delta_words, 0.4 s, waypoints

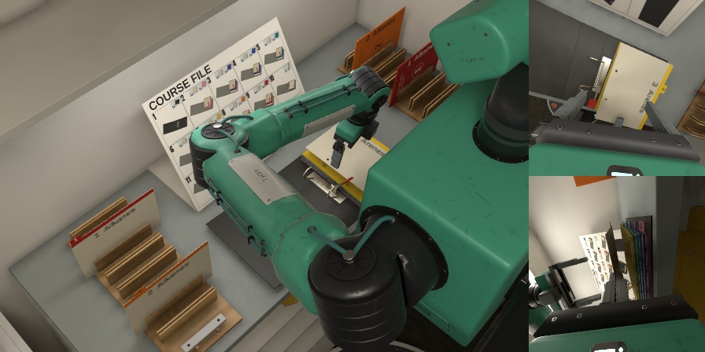R 287 1181 899, -76 0 65, -1 100 -1, 0. L 196 1097 927, -6 99 12, 58 -6 81, 110. Base. Camera 2086, 0 79 61, 100 0 0

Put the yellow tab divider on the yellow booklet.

R left 9 away 1 cw 1 open 1 L right 0 B500500500
